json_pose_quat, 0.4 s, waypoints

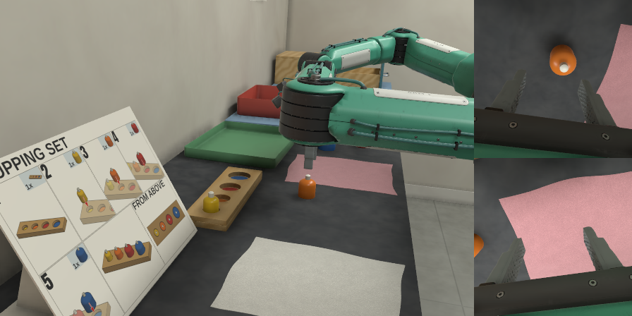R 541 -279 106, 1 0 -100, 0 -100 0, 74. L 509 -89 107, 0 0 -100, 1 -100 0, 66. Base. Camera 387 1045 478, 25 -91 -32, -96 -28 3
{"right": {"position": [0.541, -0.279, 0.106], "rotation": [0.001, -1.000, 0.001, -0.003], "gripper": 0.074}, "left": {"position": [0.509, -0.089, 0.107], "rotation": [0.001, 1.000, 0.004, 0.002], "gripper": 0.066}, "base": [0.000, 0.000, 0.000]}

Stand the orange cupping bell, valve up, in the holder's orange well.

{"right": {"position": [0.482, -0.415, 0.102], "rotation": [-0.002, -1.000, 0.001, -0.001]}, "left": {"position": [0.513, -0.105, 0.106], "rotation": [0.002, 1.000, 0.000, 0.002]}}
